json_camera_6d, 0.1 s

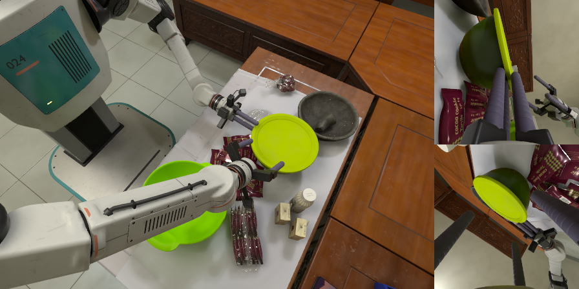R 129 50 719, 54 -19 82, -41 79 46, 116. L 140 -70 871, 80 53 -29, -1 -47 -88, 16. Camera 847, -1 -47 -88
{"right": {"position": [0.129, 0.050, 0.719], "rotation": [0.733, 0.580, -0.354, -0.407, 0.792, 0.456], "gripper": 0.116}, "left": {"position": [0.140, -0.070, 0.871], "rotation": [0.604, -0.704, 0.373, -0.008, -0.473, -0.881], "gripper": 0.016}}

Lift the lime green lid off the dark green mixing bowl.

{"right": {"position": [0.129, 0.050, 0.719], "rotation": [0.734, 0.580, -0.354, -0.406, 0.792, 0.455], "gripper": 0.116}, "left": {"position": [0.140, -0.072, 0.869], "rotation": [0.604, -0.706, 0.369, -0.038, -0.488, -0.872], "gripper": 0.000}}
